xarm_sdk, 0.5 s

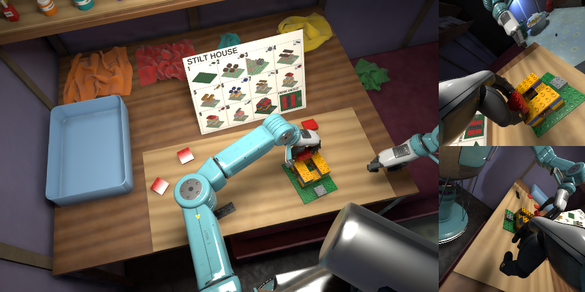R 417 -304 878, -1 0 -100, 17 99 0, 14, tips 17 27 107, 17 68 108, 6 43 74. L 524 -79 900, -1 1 -100, -18 98 1, 41, tips 15 -19 124, 24 -75 125, 6 -75 125. Base. Camera 114 217 1851, 46 -4 -89, -20 -98 -7
right.set_servo_cartesian([416.8, -303.7, 878.4, -180.0, -0.4, 170.3])
right.set_gripper_position(121)
right.move_thumb(17.3, 26.6, 106.5)
right.move_index(17.1, 67.6, 108.1)
right.move_middle(6.2, 43.1, 74.2)
left.set_servo_cartesian([524.3, -79.2, 899.6, 179.5, -0.4, -169.5])
left.set_gripper_position(363)
left.move_thumb(15.5, -18.7, 124.4)
left.move_index(23.7, -74.7, 125.4)
left.move_middle(6.4, -74.7, 125.5)
base.move(0.0, 0.0, 0.0)

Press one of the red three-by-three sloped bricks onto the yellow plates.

right.set_servo_cartesian([416.7, -303.9, 878.4, -180.0, -0.3, 170.3])
right.set_gripper_position(125)
right.move_thumb(17.2, 26.7, 106.5)
right.move_index(16.8, 67.4, 108.1)
right.move_middle(6.2, 43.2, 74.4)
left.set_servo_cartesian([520.1, -119.3, 894.3, 179.8, 0.0, -168.4])
left.set_gripper_position(235)
left.move_thumb(19.3, -58.5, 109.9)
left.move_index(22.0, -54.7, 120.5)
left.move_middle(5.5, -54.2, 118.5)
base.move(0.0, -0.1, 0.0)
